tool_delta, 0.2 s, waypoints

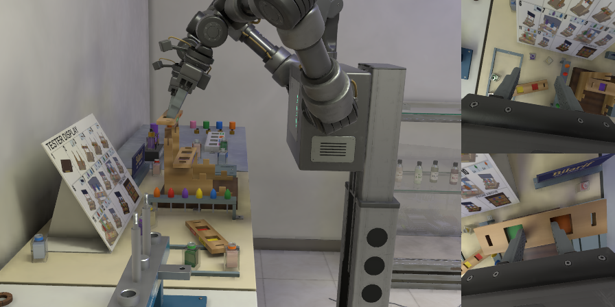R -181 270 1630, -25 97 1, 3 0 100, 46. L -131 198 1240, -42 91 1, 1 -1 100, 62. Base. Camera 529, 1 24 97, 100 -2 0

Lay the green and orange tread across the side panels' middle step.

R436479499500499499490 L500500500 B500500500
